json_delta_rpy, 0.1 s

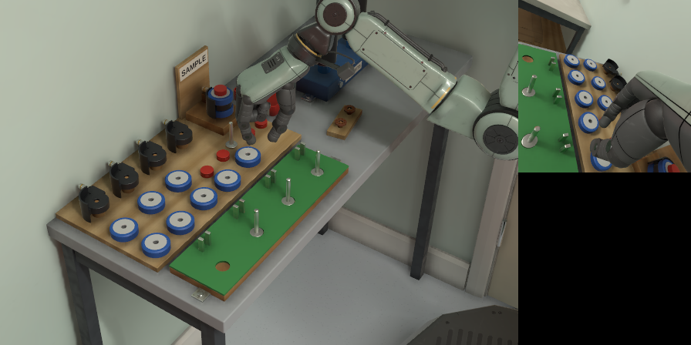R 558 28 114, 6 4 -100, 84 53 7, 10, tips 20 36 148, 21 76 150, 8 52 86, -13 48 79. Base. Camera 195 1219 1071, 23 -73 -64, -96 -29 0

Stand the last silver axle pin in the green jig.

{"arm": {"position": {"x": 16.4, "y": -14.3, "z": -0.4}, "rotation": {"roll": -0.2, "pitch": 0.4, "yaw": 0.1}, "middle": {"middle_x": 0.0, "middle_y": 0.2, "middle_z": 1.3}}}
